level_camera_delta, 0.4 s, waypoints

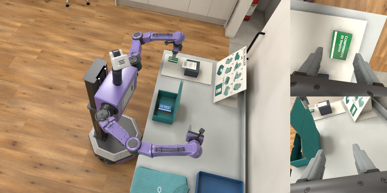R 406 1369 619, 26 51 82, 95 0 -31, 60. L 353 1549 1376, 0 100 0, 25 0 97, 67. Base. Camera 1630, 6 85 52, 100 -7 0

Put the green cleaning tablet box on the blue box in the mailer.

R500500500500500500501 L500535504500501500500 B500500500
